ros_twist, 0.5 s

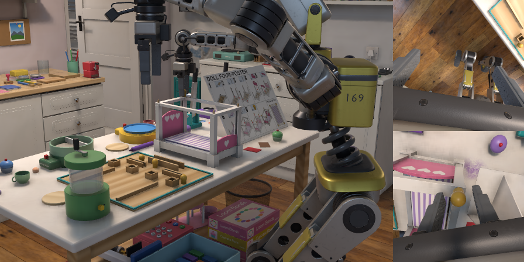R 462 -490 206, -1 0 -100, -19 -98 0, 42. L 427 283 400, 0 0 -100, 0 -100 0, 110. Base. Camera 199 1369 580, 11 -96 -27, -99 -11 0

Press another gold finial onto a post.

right_twist: {linear: {x: 0.010, y: 0.068, z: 0.068}, angular: {x: 0.00, y: 0.00, z: 0.25}}
right_gripper: {position: 0.042}
left_twist: {linear: {x: 0.000, y: 0.000, z: 0.000}, angular: {x: 0.00, y: 0.00, z: 0.00}}
left_gripper: {position: 0.110}
cmd_vel: {linear: {x: 0.000, y: 0.000}, angular: {z: 0.000}}
